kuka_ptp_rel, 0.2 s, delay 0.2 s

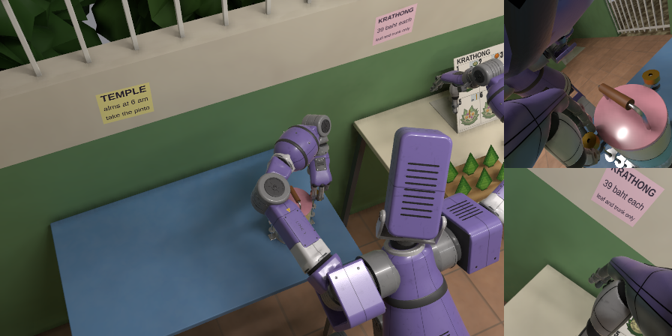R joints 13 114 34 80 108 -67 4, 544 -466 295, 0 0 -100, 100 0 0, 96, tips 15 -12 123, 21 106 124, 4 106 125, -13 107 122. L joints 142 18 -100 79 135 -114 -130, 454 68 184, 0 0 -100, 96 -26 0, 23, tips 14 -27 124, 24 -65 126, 6 -65 126, -10 -43 56. Torso joints 303. Base. Camera -338 601 1502, 57 -23 -79, -40 -92 -2

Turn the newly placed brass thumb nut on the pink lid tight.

L: PTP_REL {A1 0.15, A2 4.48, A3 -0.19, A4 1.92, A5 3.58, A6 7.66, A7 13.56}
L: GRIP(31.6)
L: SET_thumb({thumb_x -0.3, thumb_y 0.4, thumb_z 0.0})
L: SET_index({index_x 0.0, index_y -1.1, index_z 0.1})
L: SET_middle({middle_x 0.0, middle_y -2.7, middle_z 0.0})
L: SET_ring({ring_x 0.0, ring_y 2.4, ring_z 5.5})
